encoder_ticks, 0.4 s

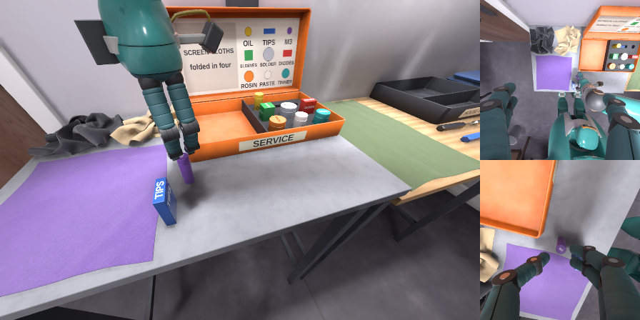R joints 104 31 -93 98 -83 70 66, 402 19 92, 1 1 -100, -94 -33 -1, 30, tips 0 -24 146, 12 23 147, -12 22 147. L joints 126 49 -75 61 -66 115 -44, 483 148 470, 0 0 -100, 0 -100 0, 126, tips 0 75 145, 12 -74 147, -12 -74 147. Torso joints 484. Base. Head -15 42. Camera 189 -22 227, 72 -19 -67, -26 -97 0
3227,2402,985,3157,1100,2844,2801,30,0,-24,146,12,23,147,-12,22,147,3479,2603,1192,2745,1302,3361,1549,126,0,75,145,12,-74,147,-12,-74,147,484,0,0,2048,1877,2526

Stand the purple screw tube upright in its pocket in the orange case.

3194,2382,963,3141,1064,2818,2805,30,0,-24,146,12,23,147,-12,22,147,3479,2603,1192,2745,1302,3361,1550,126,0,75,145,12,-74,147,-12,-74,147,484,0,0,2048,1877,2526
